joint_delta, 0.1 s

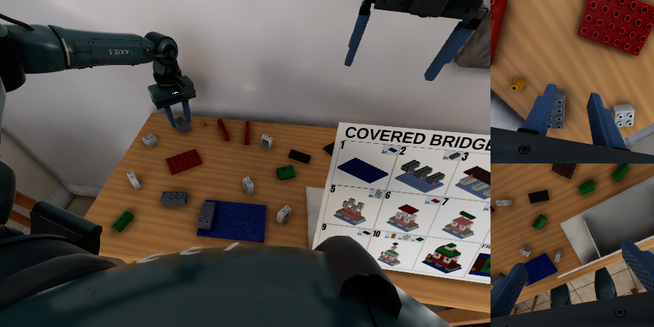R joints 111 15 -88 70 -73 103 -123, 507 -56 345, 0 1 -100, 0 -100 -1, 110. L joints 97 55 -117 74 -79 72 -109, 521 409 80, -1 0 -100, -82 58 1, 37. Torso joints 351. Base. Head 22 50. Camera 100 29 514, 59 24 -77, 37 -93 0

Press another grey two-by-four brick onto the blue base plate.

L450428524304545509447500 B500500500 E500500
